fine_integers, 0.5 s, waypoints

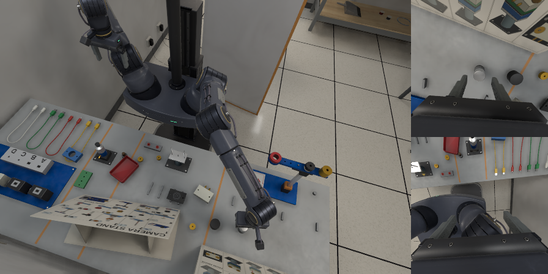R 156 -200 353, 0 0 -100, 0 -100 0, 110. L 540 504 78, 0 0 -100, 26 -96 0, 56. Base. Camera 776 345 1002, -52 -10 -85, -30 95 7
15605,-20045,35338,-31391,-5,-38,11000,53966,50433,7764,31120,4169,49,5603,0,0,0

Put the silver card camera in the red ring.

15607,-20056,35337,-31398,-5,-46,11000,53958,50474,4480,31123,4169,50,5603,-7,13,0
